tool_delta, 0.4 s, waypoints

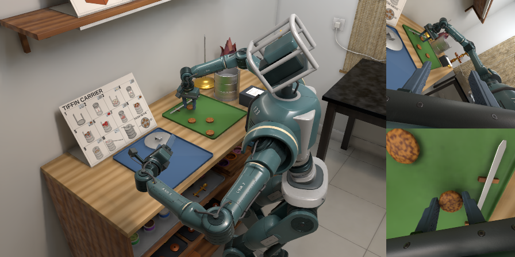R -44 1011 1666, 5 99 13, -94 0 35, 41. L -122 804 1066, 28 0 96, 67 -71 -20, 68. Base. Camera 1050, -1 57 82, 100 3 0

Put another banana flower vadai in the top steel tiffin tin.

R411446409504503542499 B500500500
